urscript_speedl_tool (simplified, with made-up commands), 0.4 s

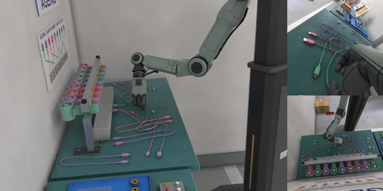R -49 690 1509, 1 100 0, -10 0 -100, 14, tips 22 33 129, 23 79 131, 8 53 89, -13 48 80. Base. Camera 713, -3 38 93, 100 7 0

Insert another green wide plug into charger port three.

speedl(in_tool([-0.003, -0.009, -0.007, -0.03, 0.09, 0.93]), a=5)
rq_move(241)
set_thumb([0.001, 0.005, 0.000])
set_index([0.000, -0.008, 0.000])
set_middle([0.000, 0.000, 0.000])
set_ring([0.000, 0.000, 0.000])
set_base([0.000, 0.000, 0.000])
